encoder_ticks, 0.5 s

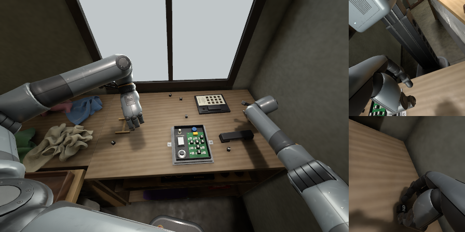R joints 44 29 -36 49 19 -54 55, 746 -334 21, 0 0 -100, 89 -45 0, 11, tips 16 28 124, 25 66 125, 6 44 75, -13 40 67. L joints 46 73 -42 109 120 -101 -98, 439 251 193, 0 0 -100, 83 56 0, 7, tips 16 -30 123, 25 -63 125, 6 -43 75, -13 -40 66. Torso joints 689. Base. Head 11 48. Camera 127 16 642, 65 13 -75, 20 -98 0
2548,2380,1635,2608,2266,1434,2670,11,16,28,124,25,66,125,6,44,75,-13,40,67,2575,2881,1568,3292,3419,900,932,7,16,-30,123,25,-63,125,6,-43,75,-13,-40,66,689,0,0,2048,2178,2598

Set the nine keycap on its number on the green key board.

2546,2381,1635,2613,2264,1432,2672,2,17,33,124,24,59,125,6,44,74,-13,40,67,2575,2881,1568,3291,3419,900,932,7,16,-30,123,25,-63,125,6,-43,75,-13,-40,67,689,0,0,2048,2178,2598
